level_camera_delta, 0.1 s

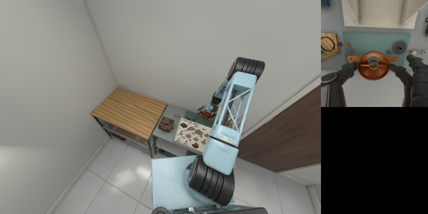R 509 951 687, -1 100 2, -91 -2 42, 84, tips 0 -57 176, 30 95 176, 0 50 178, -30 100 175. Base. Camera 1187, 0 77 64, 100 0 0

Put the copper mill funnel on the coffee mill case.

R460467509500487500485t500519499i500500500m500471495r500500500 B500500500
